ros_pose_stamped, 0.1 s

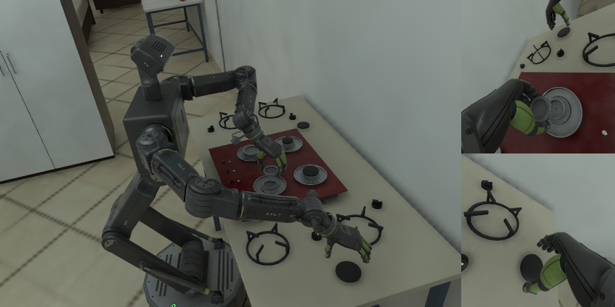R 612 -483 67, 0 1 -100, 100 -2 0, 86, tips 15 -3 124, 21 97 126, 4 97 125, -13 98 122, -28 98 106. L 424 -101 114, 0 0 -100, -87 49 0, 53, tips 15 -12 125, 21 -81 125, 4 -81 126, -13 -74 122, -27 -76 109. Base. Camera 374 -1249 983, -7 83 -56, 99 0 -11
right_pose: {position: {x: 0.6119, y: -0.4832, z: 0.0669}, orientation: {x: -0.714, y: -0.700, z: -0.004, w: 0.004}}
right_gripper: {position: 0.0855}
right_thumb: {thumb_x: 0.0154, thumb_y: -0.0034, thumb_z: 0.1243}
right_index: {index_x: 0.0214, index_y: 0.0968, index_z: 0.1256}
right_middle: {middle_x: 0.0035, middle_y: 0.0974, middle_z: 0.1250}
right_ring: {ring_x: -0.0127, ring_y: 0.0981, ring_z: 0.1219}
right_little: {little_x: -0.0277, little_y: 0.0976, little_z: 0.1055}
left_pose: {position: {x: 0.4241, y: -0.1013, z: 0.1139}, orientation: {x: -0.503, y: 0.864, z: -0.001, w: 0.002}}
left_gripper: {position: 0.0533}
left_thumb: {thumb_x: 0.0149, thumb_y: -0.0123, thumb_z: 0.1246}
left_index: {index_x: 0.0207, index_y: -0.0806, index_z: 0.1254}
left_middle: {middle_x: 0.0043, middle_y: -0.0807, middle_z: 0.1255}
left_ring: {ring_x: -0.0126, ring_y: -0.0743, ring_z: 0.1219}
left_little: {little_x: -0.0274, little_y: -0.0759, little_z: 0.1095}
base: {forward: 0.0000, left: 0.0000, turn_left: 0.000}

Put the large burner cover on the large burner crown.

right_pose: {position: {x: 0.6190, y: -0.5043, z: 0.0580}, orientation: {x: -0.716, y: -0.699, z: -0.003, w: 0.001}}
right_gripper: {position: 0.0858}
right_thumb: {thumb_x: 0.0153, thumb_y: -0.0034, thumb_z: 0.1243}
right_index: {index_x: 0.0214, index_y: 0.0970, index_z: 0.1255}
right_middle: {middle_x: 0.0036, middle_y: 0.0975, middle_z: 0.1250}
right_ring: {ring_x: -0.0127, ring_y: 0.0983, ring_z: 0.1219}
right_little: {little_x: -0.0276, little_y: 0.0977, little_z: 0.1055}
left_pose: {position: {x: 0.4169, y: -0.1221, z: 0.1074}, orientation: {x: -0.492, y: 0.871, z: -0.001, w: 0.002}}
left_gripper: {position: 0.0382}
left_thumb: {thumb_x: 0.0156, thumb_y: -0.0304, thumb_z: 0.1225}
left_index: {index_x: 0.0206, index_y: -0.0700, index_z: 0.1243}
left_middle: {middle_x: 0.0041, middle_y: -0.0740, middle_z: 0.1243}
left_ring: {ring_x: -0.0126, ring_y: -0.0742, ring_z: 0.1219}
left_little: {little_x: -0.0273, little_y: -0.0758, little_z: 0.1095}
base: {forward: 0.0002, left: -0.0001, turn_left: 0.000}
